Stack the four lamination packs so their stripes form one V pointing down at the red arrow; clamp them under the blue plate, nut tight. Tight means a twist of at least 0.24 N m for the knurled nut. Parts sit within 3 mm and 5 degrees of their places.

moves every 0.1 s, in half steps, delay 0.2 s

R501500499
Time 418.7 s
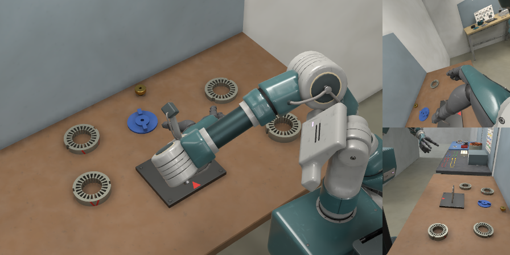C548 R495767495467549581593502537096t515488623i521606624m504606625r487607622l472604602e557719474

hold
Ri501500500r500489501l500498501
Ri502500500m501500500r500458494l502476507
Ri502500500m502500500r502437467l506446496
Rr503451448l507440468
Rl505463455
Rl501490465
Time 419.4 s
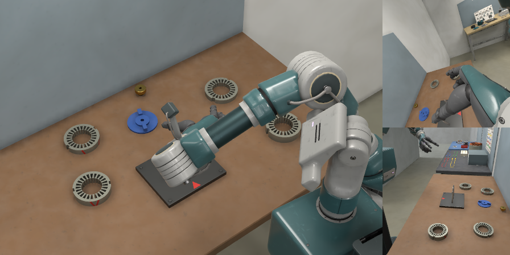C548 R495767495467549581593502537096t515488623i523605624m505606625r488561613l474575609e557719474

Rl500500486
Rr500500495l500501495
Rl501501497 B503503500
Rl501500498 B510511500
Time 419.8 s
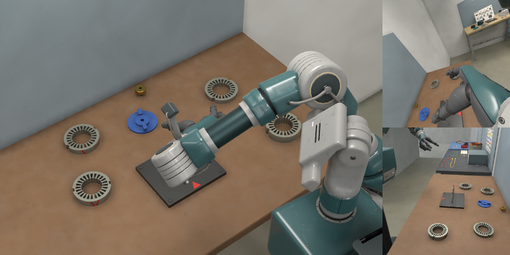C548 R495767495467549581593502537096t515488623i523606624m506606625r490540571l478538563e557719474

Rl500500499 B521522500
B531532500
B539540501
R493502502 B543545501
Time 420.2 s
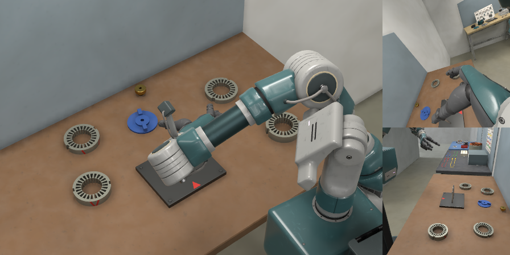C548 R492766496467548581593502537096t515488623i523606624m506606625r490540566l479539560e552719475

B544546501
B541543500
B536538500
B528530500
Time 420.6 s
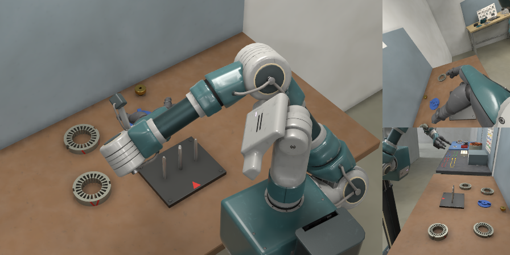C548 R466767503467549581593502537096t515488623i523606624m506606625r490540566l479539560e528719481

B519520501
B508508500
hold
hold
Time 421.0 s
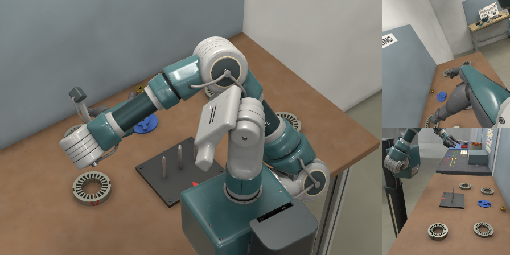C548 R448767507467549581593502537096t515488623i523606624m506606625r490540566l479539560e510719485

hold
hold
hold
hold
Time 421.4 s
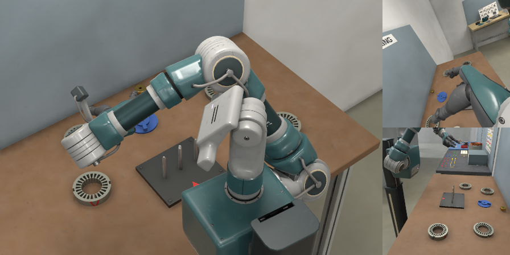C548 R449766507467548581593502537096t515488623i523606624m506606625r490540566l479539560e510719485

hold
hold
R494522506494486497500t500505501i500495501m500495500e501510537
R486548515487470496500t500507501i500492501m500492500e501524578
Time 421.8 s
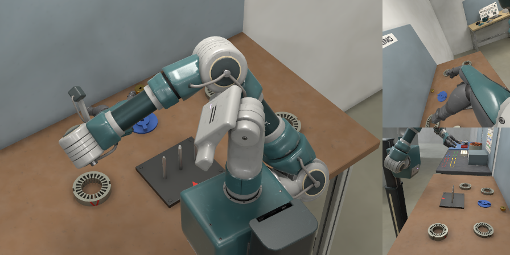C548 R448767507467549581593502537096t515488623i523606624m506606625r490540566l479539560e510719486

R481568523483458495500t500508501i500493501m500488500e502540609
R479576525481452493500t500508500i501493500m500489500e507540603
R478580523481450491500t500511500i501490500m500488500e513548600
R477580522481450488500t500512500i500489500m500494500e514558601
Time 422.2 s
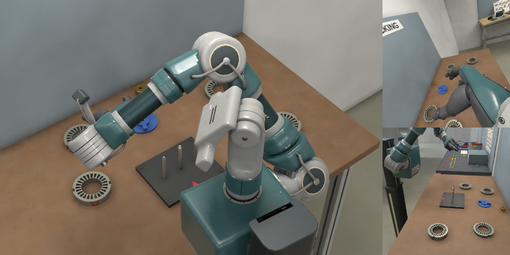C548 R445775509455555570585503552088t515495624i523598625m506598625r490540566l479539560e510724499

R475582523481448485500t500513500i500489500m500492500e513576606
R474582525483448483500t500507500i500489500m501493500e517586604
R474582525485450483500t500509500i500490500m501489500e519588590
R472582523487450482500t500506500i500495500m500494500
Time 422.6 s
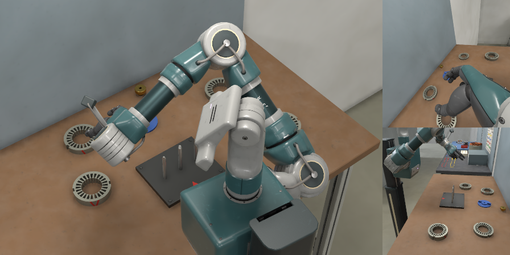C548 R439792514439567542561506579062t515509624i524585626m506586625r490540566l479539560e512736519

R472584523488450481500t500509500i500495500m500495500
R471584522490450479500t500503500i500495500m500495500
R470584523492452476500t500503500i500495500m500495500
R470586523494452475500t500499500i500499500m500499500
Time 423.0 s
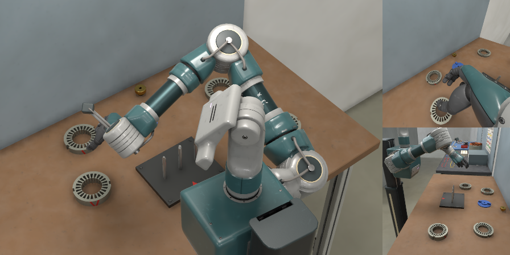C548 R433810518439578513531508595044t515518624i524576626m506577625r490540566l479539560e516751535

R470586523495452473500t500510499i499495499m500496499r500500499l500500499
R469586521498452473500t500501500i500499500m500498500r500501500l501500500
R469584521499454475500t500505499i500497499m500497499
R471580516501458476500t500498500i500502500m500501500
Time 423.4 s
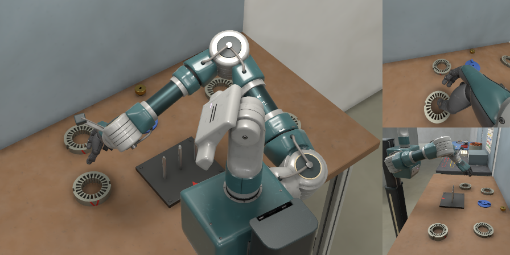C548 R427829522454588490498511599035t515521624i524571625m506572625r490540566l478539559e518761541

R478566512502470483500i500502500m500501500
R486550506503482491500
R496528502
R499510499500498500500
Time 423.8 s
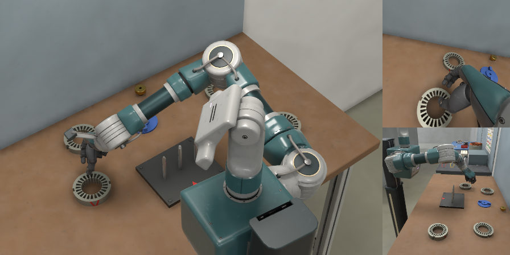C548 R423845526474594479472514595032t515524624i523570625m506571625r490541566l479539560e515770542

hold
hold
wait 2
R500498497
R501498496
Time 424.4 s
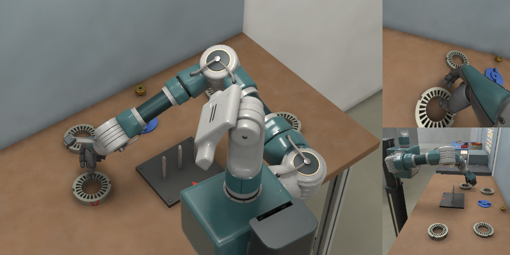C548 R422849526476595478469514594033t515523624i523571625m506571625r490541566l479539560e514773542

hold
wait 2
R503514503
R504530507
R503540506
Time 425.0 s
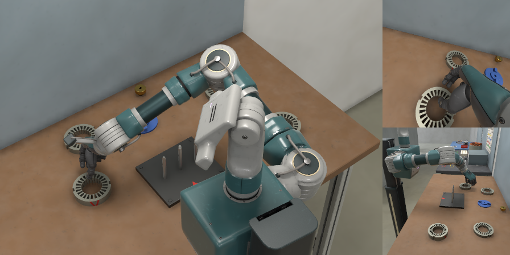C548 R422849526476595478469514594033t515523624i523571625m506571625r490541566l479539560e514772542

R501538501
R500522497
R500508497
hold
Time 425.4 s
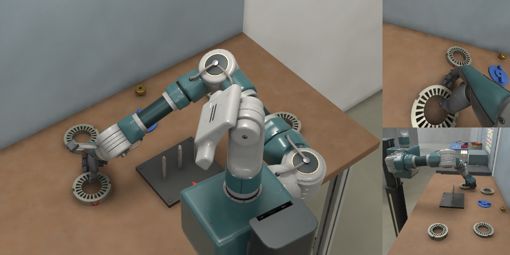C548 R423857527476595478469514594033t515523624i523571625m506571625r490541566l479539560e514777542

Rt500504500i500496500m500496500
hold
Ri500496500m500496500
Rt500503500i500496500m500496500
Rt500503500i500496500m500496500
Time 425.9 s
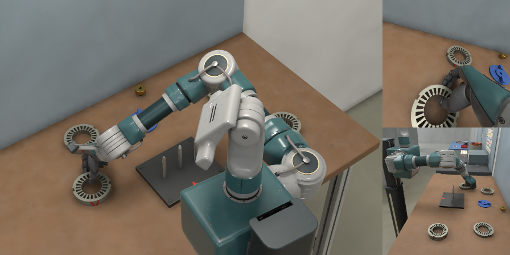C548 R423857527476595478469514594028t515526624i524568625m506568625r490541566l479539560e513777542

Rt500498500i500496500m500496500
Ri500501500m500499500
Rt501514496i499494498m499495498r500500499l500500499
Rt503529491i498487496m499488495r500500497l500500497
Rt504537484i498482493m499483492
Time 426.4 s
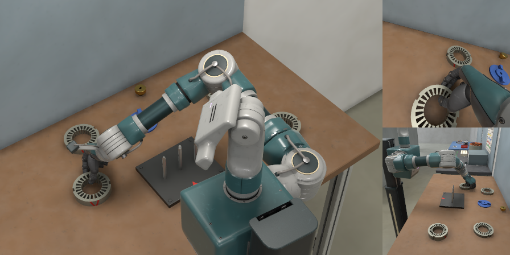C548 R423857527476595478469514594024t515526624i524564625m507564625r490541566l479539560e513777542

Rr500500497l501500497
Rt504536484i497481493m499482492r500500497l501500498
Rl500500498
Rr500500497l500500498
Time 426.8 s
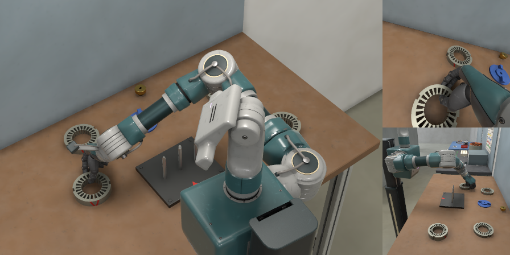C548 R423857527476595478469513594018t515530624i524563625m506563625r490541563l479539557e513777542

hold
Rr499500497l500501498
hold
hold
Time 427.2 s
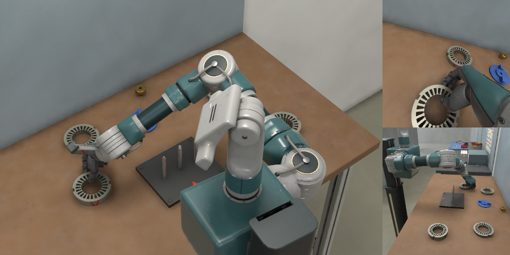C548 R422857527476595478469513594018t515530624i523562625m505562625r491540559l479539554e513777542

Rr500501498l500501499
R503500497
hold
Rr500502499l500501499
R501500499
hold
R501498499
R501488499
R501474499
R501452499
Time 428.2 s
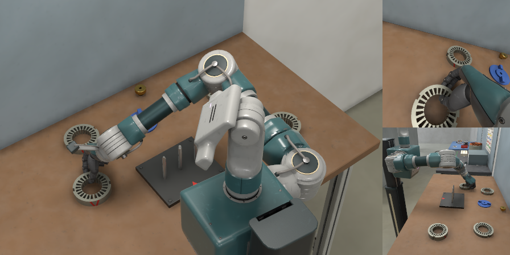C548 R423857527476595479469513594018t515530624i523563625m505562625r490543556l478542551e513777542

R507438498
R524432504497496500500
R547432511496492499500
R564440517496488499500
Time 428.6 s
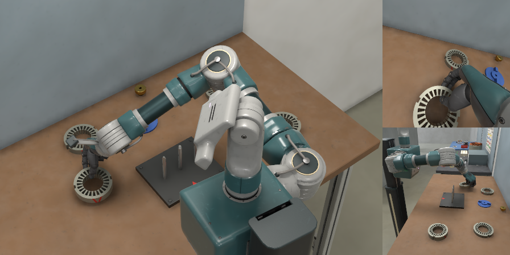C548 R423850527476595479469513594018t513529624i523561625m505563625r490543556l478542551e515773542

R573450519496486499500e584468525
R575458519494486500500e590474522
R575458519493486499500e592480519
R575458516494486497500e594484514
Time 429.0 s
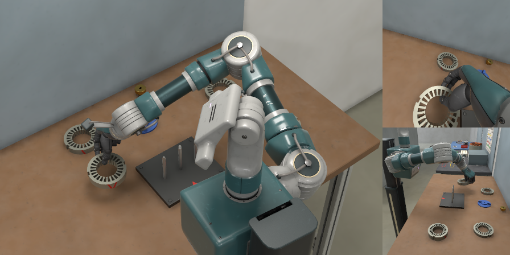C548 R435839530478594476462514591018t513529624i523561625m505563625r490543556l478542551e529765547

R574456518494486497500e591488509
R574458518494486497500e592492505
R574458518494484497500t507538482i498484493e593494500
R574458518494484497500e595498496
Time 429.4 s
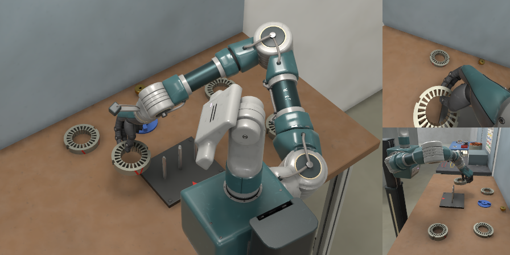C548 R451831534481594471453517587018t513529624i523561625m505563625r490543556l478542551e549761550

R574458518494486497500e593502492
R574460518494486497500e589506488
R570466517494486497500e582512486
R561488514494488497500e566518488
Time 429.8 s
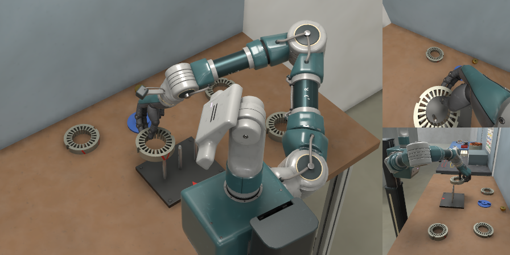C548 R466823538484593466444520581018t512529624i523561624m505563625r490543556l478542551e568761549

R548512510496490496500e549522492
R528528505t509538482m501482491e527522498
R513530501e510518501
R501518499e503510503
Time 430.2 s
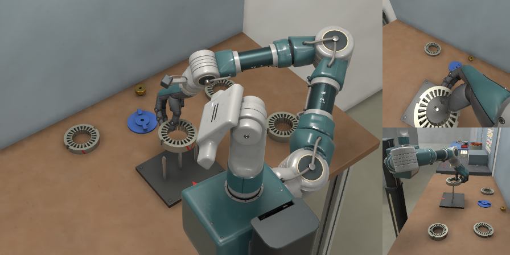C548 R480821541488592463438522575018t512529624i523561624m505563625r490543556l478542551e583764547

R500504497497500497500e501504501
hold
R500496497
Rt511538482i497485494
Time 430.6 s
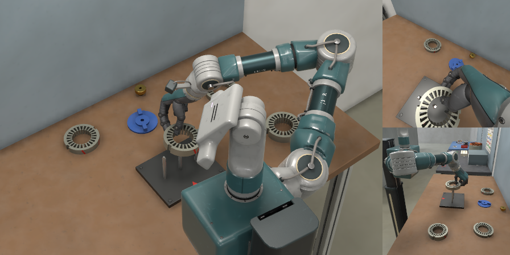C548 R481826542489592462437523574018t512529624i524560624m509564625r490543556l478542551e584766547

hold
hold
R497496497
hold
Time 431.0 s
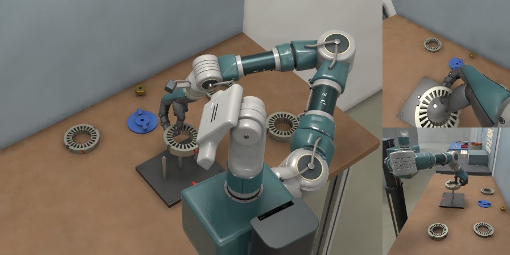C548 R481826542490592462437524574018t513529624i523561624m509564625r490543556l478542551e584766547

Rt511538481m497481490
hold
hold
R498502496500506494500
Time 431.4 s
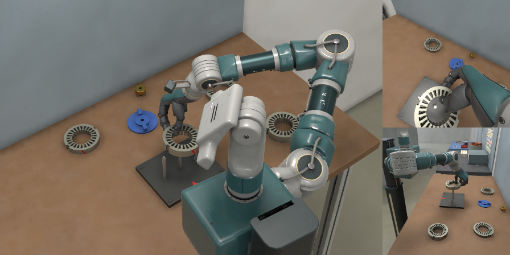C548 R481826542490592462437524574018t513529624i523561624m509563625r490543556l478542551e584766547

R497508494501514490500
R494512494504518487500
R496512496504518487500
R497512497501512490500
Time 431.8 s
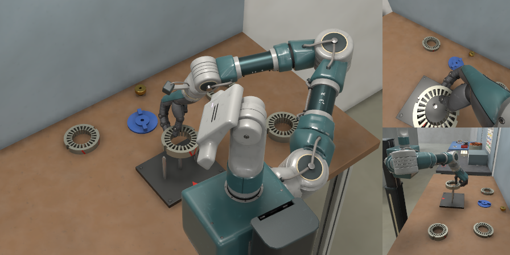C548 R481827542490592463441525577019t515529624i523561624m509563625r490543556l478542551e582765548

R500512497
R500512497
R500512497
hold
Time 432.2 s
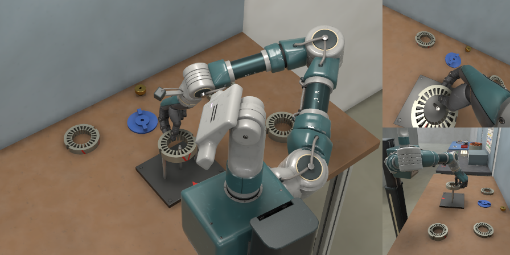C548 R480830542493594465450527582019t517529624i523562624m509563625r490543556l478542551e577764549

hold
hold
R500486497
R500474497
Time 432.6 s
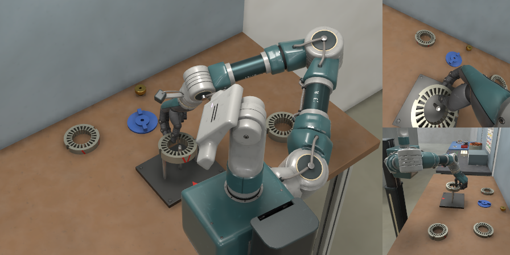C548 R480832542493593465450527582018t517530624i523562625m509563625r490543556l478542551e577765549

R498466496e503482494
R497466497e503482494
R499476499
Rt505537482i498483494m496481490
